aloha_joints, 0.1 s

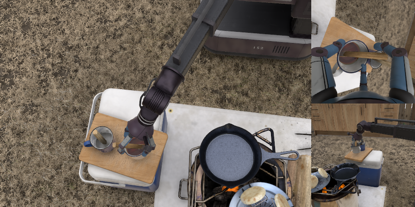R joints -67 169 169 -13 -55 81, 446 830 492, 39 46 -80, 92 -25 30, 79, tips 0 -55 147, 32 19 145, -43 26 147. Torso joints 209. Camera 181 1115 1896, 13 -30 -94, -99 -14 -9
[-1.173, 0.169, 0.169, -0.220, -0.961, 1.421, 0.56, 0.000, -0.055, 0.147, 0.032, 0.019, 0.145, -0.043, 0.026, 0.147, 0.209]

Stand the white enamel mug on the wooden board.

[-1.173, 0.169, 0.169, -0.218, -0.962, 1.420, 0.45, 0.000, -0.048, 0.146, 0.032, 0.019, 0.146, -0.034, 0.017, 0.145, 0.181]
